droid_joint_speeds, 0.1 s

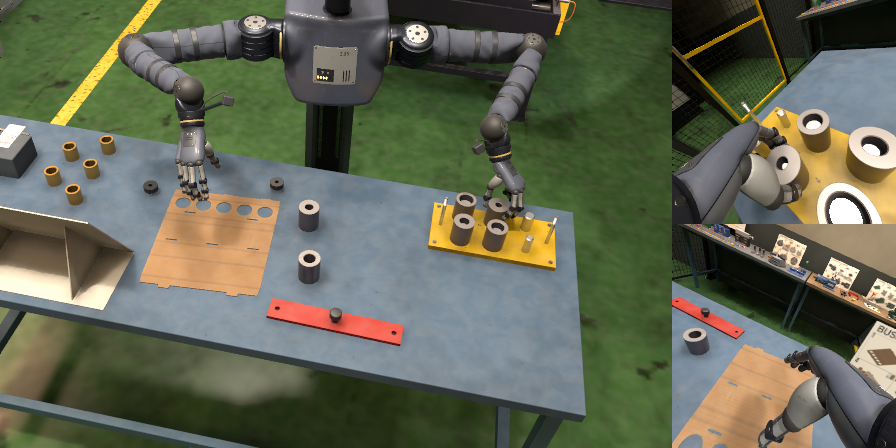R joints 86 77 -75 118 73 -65 60, 522 -307 195, 5 29 -96, 98 -18 0, 96, tips 15 -12 123, 21 106 124, 4 106 125, -13 107 122, -28 104 102. L joints 69 93 -84 122 45 -59 98, 463 456 70, 20 -19 -96, -67 -74 1, 49, tips 16 -13 125, 24 -77 126, 7 -79 126, -10 -43 56, -22 -41 51. Torso joints 686. Base. Camera 1790 -56 1371, -69 4 -72, 0 100 5

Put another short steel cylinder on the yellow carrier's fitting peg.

[0.01, -0.01, 0.00, 0.00, 0.00, -0.01, 0.01, 0.00, 0.000, 0.000, 0.000, 0.000, 0.000, 0.000, 0.000, 0.000, 0.000, 0.000, 0.000, 0.000, 0.000, 0.000, 0.000, 0.00, 0.01, 0.00, 0.00, 0.01, 0.01, -0.01, 0.45, -0.002, 0.016, 0.001, 0.001, -0.018, 0.001, 0.000, 0.000, 0.000, 0.000, 0.000, 0.000, 0.000, 0.000, 0.000, -0.001, 0.000, 0.000, 0.00]
